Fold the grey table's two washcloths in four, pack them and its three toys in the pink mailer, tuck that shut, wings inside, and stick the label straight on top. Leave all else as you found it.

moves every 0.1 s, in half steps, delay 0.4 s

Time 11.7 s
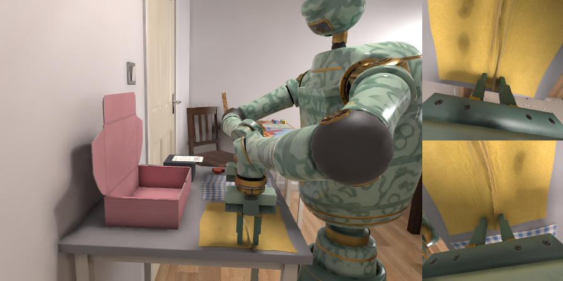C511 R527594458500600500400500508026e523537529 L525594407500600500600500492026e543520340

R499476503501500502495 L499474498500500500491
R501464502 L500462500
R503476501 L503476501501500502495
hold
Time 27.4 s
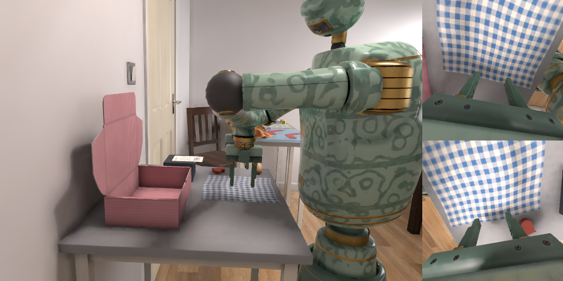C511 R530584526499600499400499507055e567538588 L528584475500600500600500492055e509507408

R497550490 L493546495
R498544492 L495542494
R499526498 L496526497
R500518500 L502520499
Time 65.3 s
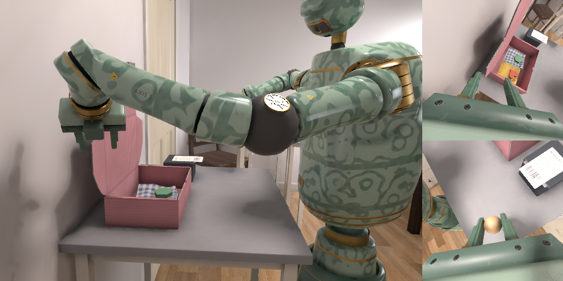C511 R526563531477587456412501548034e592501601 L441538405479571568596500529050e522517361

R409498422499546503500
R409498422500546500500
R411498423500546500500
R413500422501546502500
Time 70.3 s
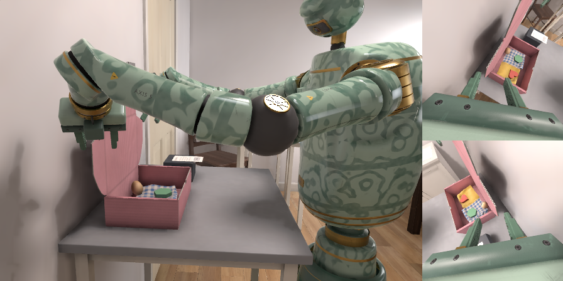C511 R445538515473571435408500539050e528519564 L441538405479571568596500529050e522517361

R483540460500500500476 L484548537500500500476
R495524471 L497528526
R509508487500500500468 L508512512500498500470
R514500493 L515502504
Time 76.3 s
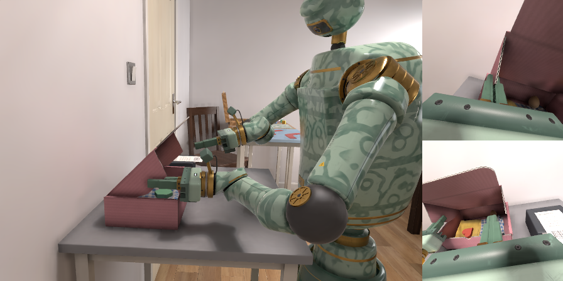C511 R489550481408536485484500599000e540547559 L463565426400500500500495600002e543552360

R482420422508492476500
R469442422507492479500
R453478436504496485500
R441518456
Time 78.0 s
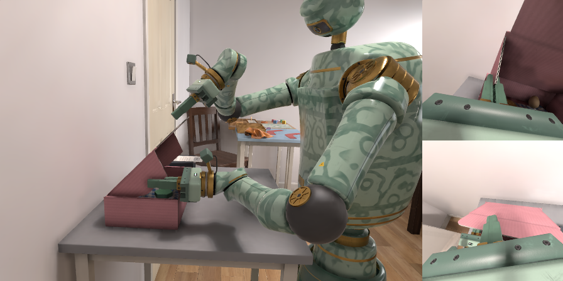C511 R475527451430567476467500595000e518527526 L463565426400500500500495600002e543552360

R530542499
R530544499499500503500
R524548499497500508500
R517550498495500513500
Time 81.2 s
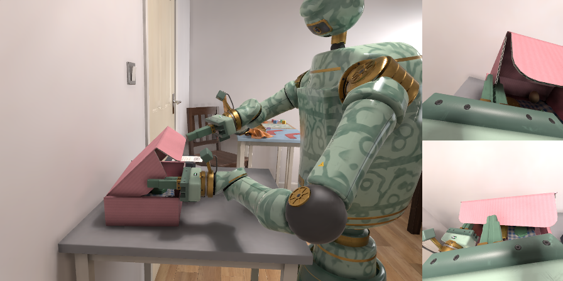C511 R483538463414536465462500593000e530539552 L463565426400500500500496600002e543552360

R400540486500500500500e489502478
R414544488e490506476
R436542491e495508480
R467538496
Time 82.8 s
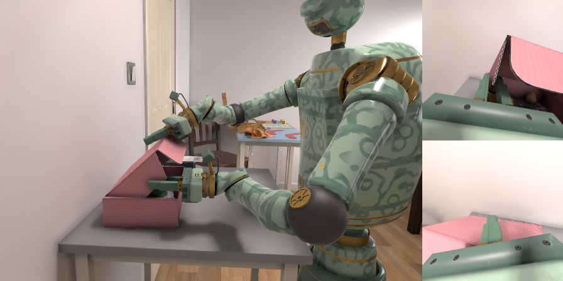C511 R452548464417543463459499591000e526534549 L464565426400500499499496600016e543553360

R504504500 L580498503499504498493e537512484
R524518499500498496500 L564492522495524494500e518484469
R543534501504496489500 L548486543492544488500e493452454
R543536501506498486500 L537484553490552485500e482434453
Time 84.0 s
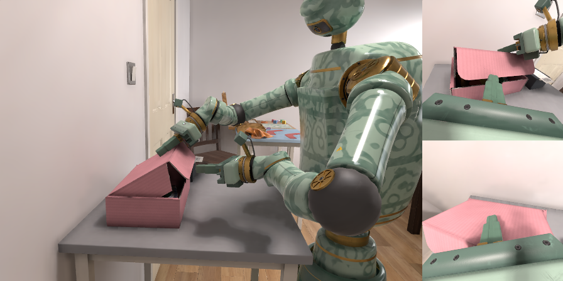C511 R462557464429561466457500590000e526533549 L492560446414517548549500587000e545541348

R502498499503500496500 L473518509
L476524501
L477524498
R501502502 L473524500
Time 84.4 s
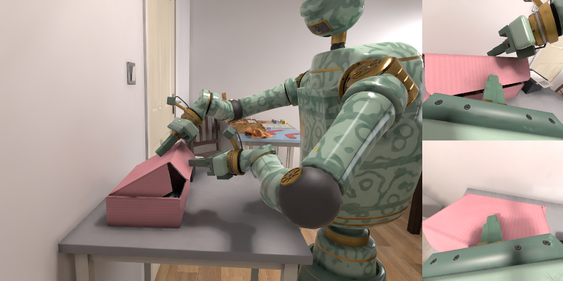C511 R462557465436570470457500590000e523529547 L486560455414517549549501587000e537544357

R503506501 L470522499
R509512500 L479520499
R513518500 L493518499
R515522499 L502514499
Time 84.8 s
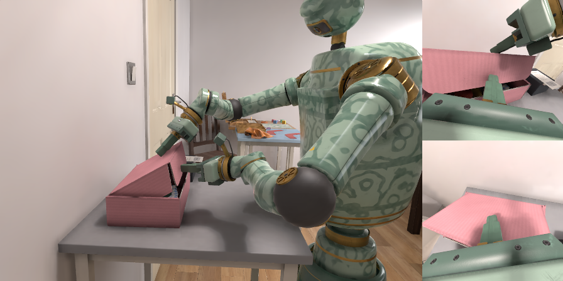C511 R462557464436571470457500590000e523529547 L480565455414517549550501587000e537544358

R515526499 L506506499e501500502
R513532500 L509502500
R512530501 L512500501
R509522500
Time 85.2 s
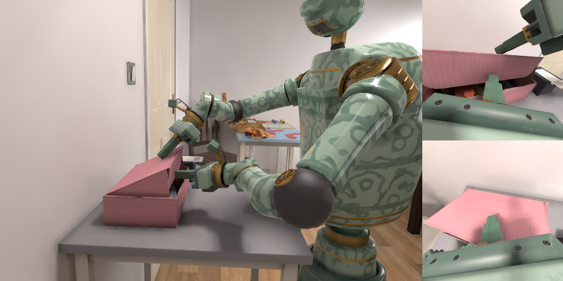C511 R463559465436570470457500590000e524531547 L478570455415517549550501587000e537545359

hold
hold
hold
hold
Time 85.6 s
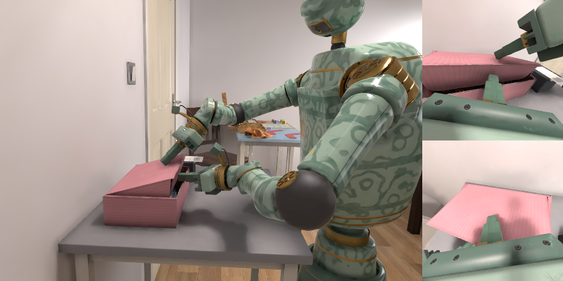C511 R465564465435570470457500590000e526534548 L480571455415518549550500587000e538546359

R504516500 L518488500
R506526499 L538484499
R506526499 L545484500e511506495
R506522499 L543486501e509506496
R504522500 L527492500e505504497
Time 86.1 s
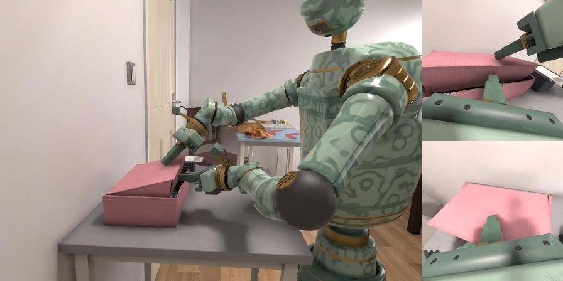C511 R466564465435570470457500590000e526534548 L480571455415518549550500587000e538546359

R503522501 Le502502499
R503522501
R502520499
R502514499
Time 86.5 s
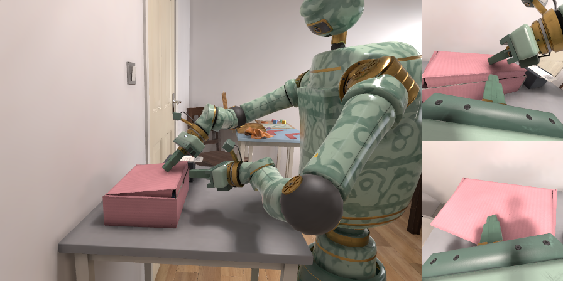C511 R467569464436571470457500590000e527537548 L489568455414517549550501587000e540547358

hold
hold
hold
R507480501500500500500e494484505 L501480488494512496500
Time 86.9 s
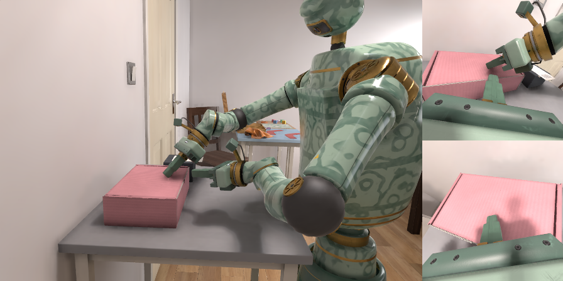C511 R467573465436570470457500590000e528539548 L490568455414517549550501587000e540547357

R517460507504498503511 L499464476487524491500
R537466531522494514500 L489464472481532489500
R560492560542490526514 L473476476480536490500
R569506573552488533500 L453492481479540488500
R572512579556488533511 L437504484478542486500
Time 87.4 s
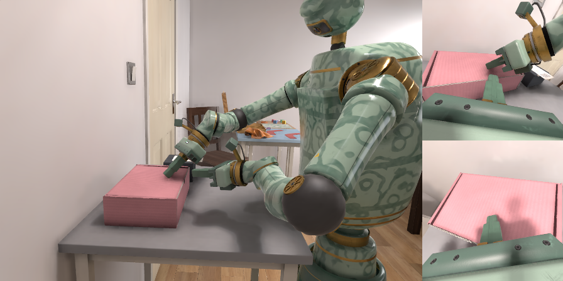C511 R468572465436570470457500590000e528538549 L490566454416519551553502585000e540544355

R568514580556488533500e531510541 L430508483478540486500
R561512584556488533500e534506543 L432506484480540485500
R552512593556488533500e539502552 L432506484479540488500
R542514600556488533500e541492558 L429504481477540489500
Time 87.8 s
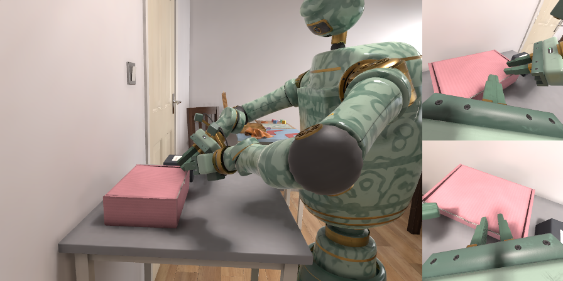C511 R480569476426565483453469583023e531537556 L484561449435534568574508567000e537523345

R532516602557488535500e542480559 L428504480477538489500e445430598
R528514602555488535500e544472559 L430504479479538488500e453480592
R524514595551490531500e541470551 L439510481479536488500e457518585
R522514587547490528500e540474545 L443508483480534490500e461542588
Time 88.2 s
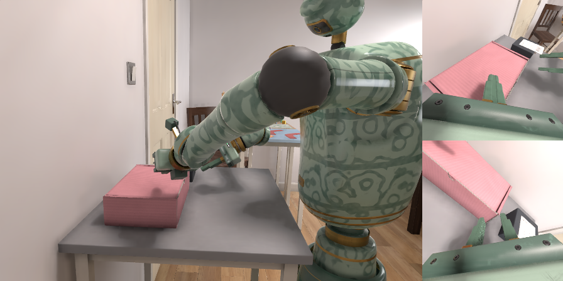C511 R493572494412548499459427555034e539538567 L468564445462551577591508540000e526498353

R516508561534492519500e533486531 L461504488487524491500e473544569
R508502525515498508500
hold
R502498499
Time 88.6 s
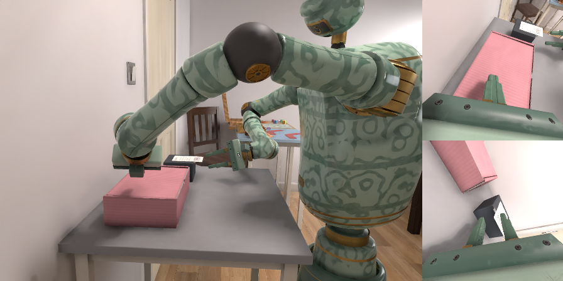C511 R500575516403523504478404517034e548532579 L453566440490566575599504510000e515491373

hold
R487500502 L500500500
R467500501500500500494e498496501
R458500500e497496499
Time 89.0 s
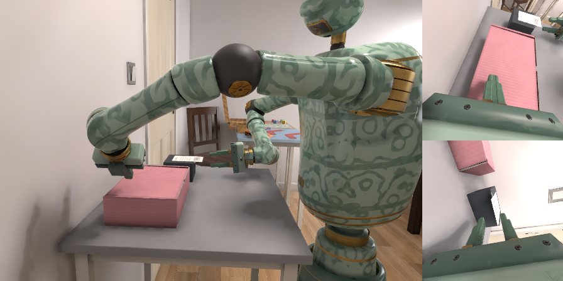C511 R502576524401514504486401500034e552530584 L448566438501570571600500499000e511496382

R461498501500500500480
R471498501
R487498500500500500466
R496498500
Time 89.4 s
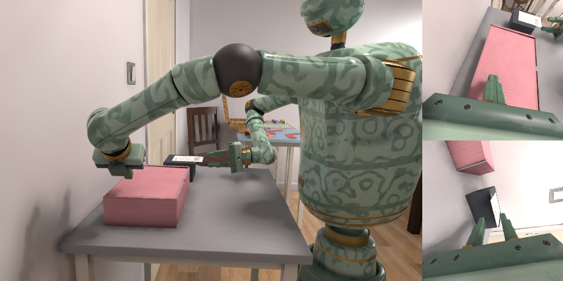C511 R497576525401514504486401501034e552530583 L448566438500570571600500499000e511496382

R498500501
R498508501
R498506501
R502498499
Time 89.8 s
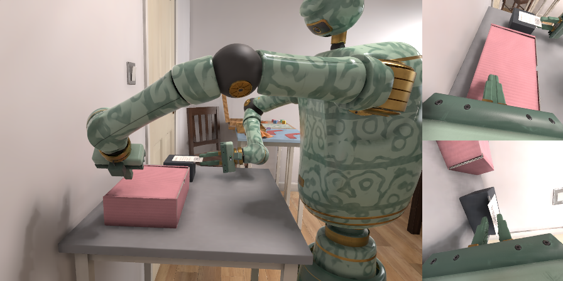C511 R492576525401514504486401501004e550529583 L448566438500570571600500499000e511496382

R507488501
R513472500498500501500 L500498500
R520458499499500507500 L502496499498500501500
R520448499501500511500e510488511
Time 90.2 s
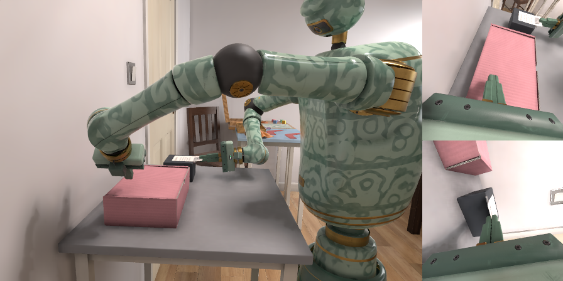C511 R491575525401512504488401500000e550529583 L448566438500570571600500499000e511496382

R515444499500500513500e507488510
R511458499499500512500e505492506
R506482499501500506500e504498503
hold
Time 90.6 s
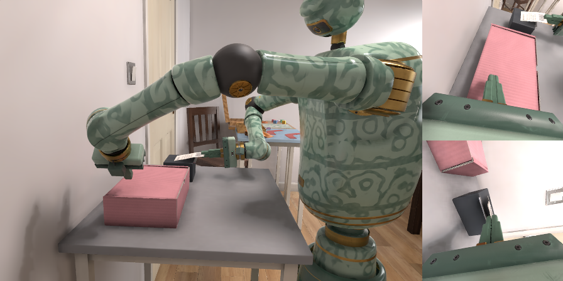C511 R494569525401511504489401501000e552527585 L448566438500571571600500499000e511496382

R500500500
hold
hold
hold
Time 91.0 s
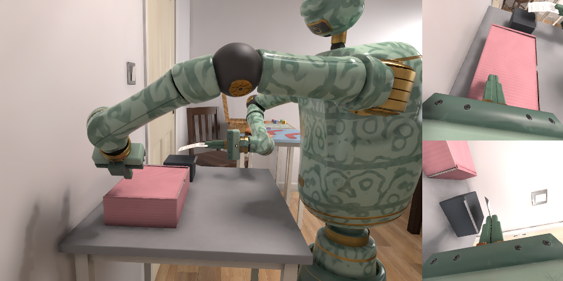C511 R496561525400504504496400500000e554525586 L448566438500571571600500499000e511496382

R502498499
hold
hold
R496498493
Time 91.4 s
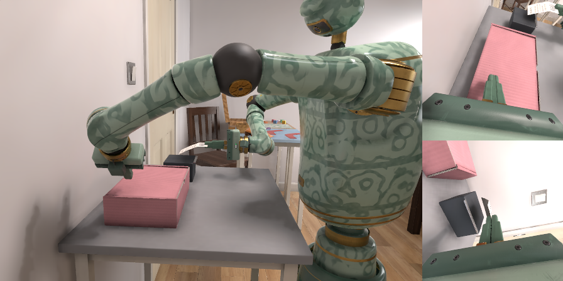C511 R496561525400504504496400500000e554526586 L448566438500571571600500499000e511496382

R478494455499500494500
R460488413498500487500e433526441
R451484395499500485500e422528422
R450484393499498485500e428524417
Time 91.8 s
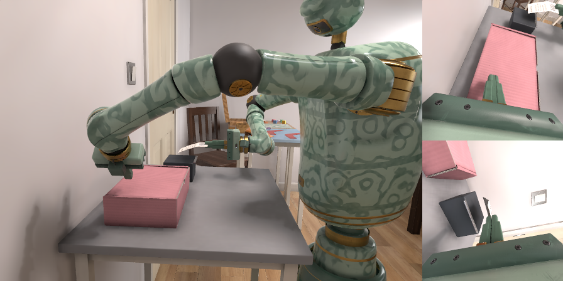C511 R496561525400504504496400500000e554526586 L448566438500571571600500499000e511496382

R453486394499498485500e435520412
R453484394499500485500e438514405
R453484394499500485500e446508404
R453486394499498485500e452500401
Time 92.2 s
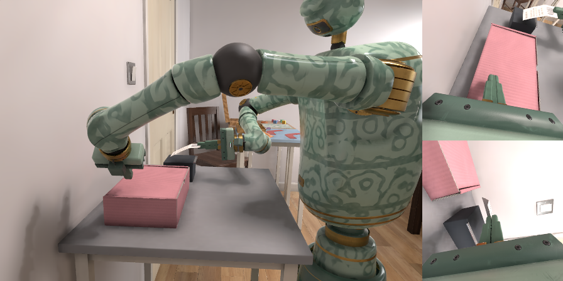C511 R488559509401511504489401501000e542530575 L448566438500571571600500499000e511496382

R453486394499498485500e457492399
R455488399500500487500e466486403
R465502419499500489500
R477518444498498492500
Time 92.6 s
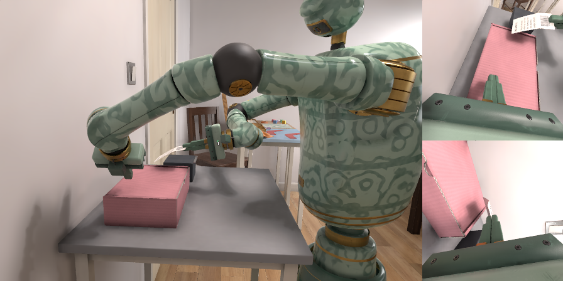C511 R477556486403523504477403501000e528534554 L448566438500571571600500499000e511496382

R490528474
R497532495
R504530503
R507528501 L503500505
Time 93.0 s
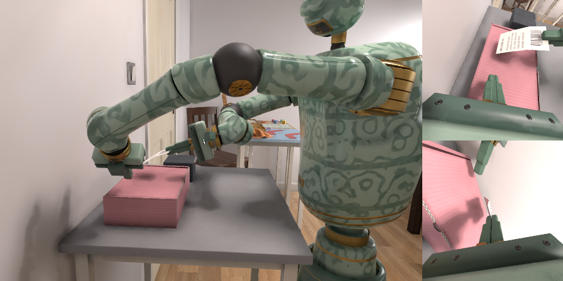C511 R467555462406533504467406502000e521532531 L448566438500571571600500499000e511496382

R509526500 L502502528e497508508
R512524501e504506498 L504506554e494520516
R512522501 L506508566e495524518
R509520500 L504508563e494524523
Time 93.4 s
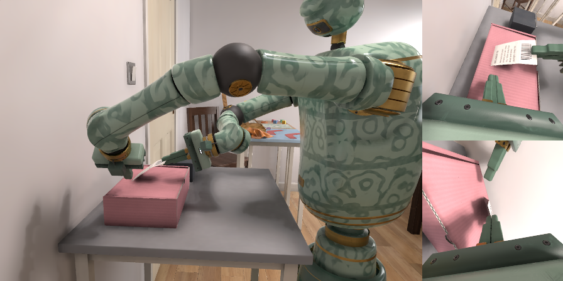C511 R466561461406534504466406502000e522534530 L448566438500571571600500499000e511496382

R509522500 L503516547e494522525
R508520498 L503522534502500499500e496520524
R504510500 L502520517
L500516504
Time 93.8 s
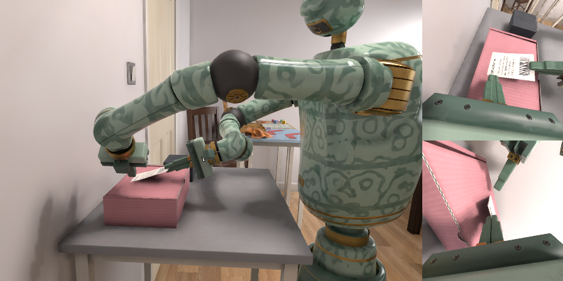C511 R468567461406534503466406502000e523536530 L448568448500571570600500499000e510499385

L500510500
L503510501
hold
R502500499
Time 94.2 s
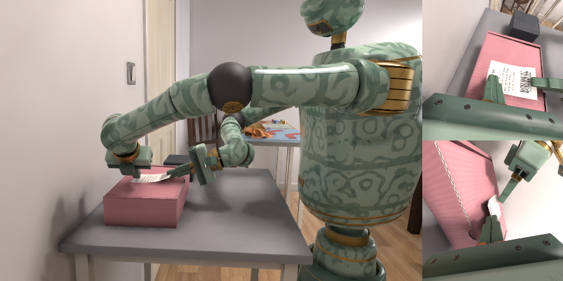C511 R470571461406534503466406502000e523539529 L449572456501571571600500499000e509505391

hold
L503508501
R502498499500500500512
R502494499
